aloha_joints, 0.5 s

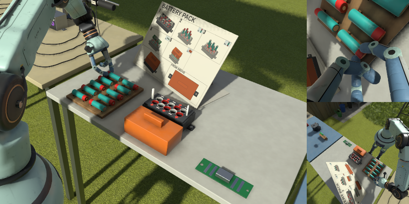R joints -32 57 64 -35 76 -41, 523 201 36, 0 -58 -81, 0 81 -58, 23, tips 0 28 101, 15 4 144, -14 3 144. Torso joints 271. Base. Camera -210 -535 662, 66 45 -60, 60 -80 6
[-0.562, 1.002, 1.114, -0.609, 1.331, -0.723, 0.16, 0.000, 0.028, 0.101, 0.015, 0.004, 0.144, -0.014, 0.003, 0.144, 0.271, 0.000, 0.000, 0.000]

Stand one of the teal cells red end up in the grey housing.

[-0.466, 0.800, 1.221, -0.407, 1.373, -0.997, 0.05, 0.000, 0.028, 0.102, -0.003, 0.001, 0.134, 0.004, 0.002, 0.134, 0.271, 0.000, 0.000, 0.000]
